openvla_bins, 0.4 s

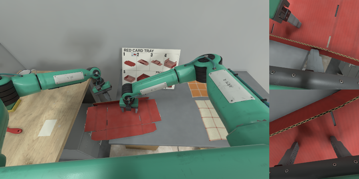R -34 145 726, 0 64 77, 100 5 -4, 80. L -175 70 735, 35 80 48, -93 36 8, 0. Base. Head -4 50. Camera 1527, 0 -64 -77

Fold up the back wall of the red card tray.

128 128 128 128 128 128 186 121 112 147 128 128 128 0 128 128 128 128 128
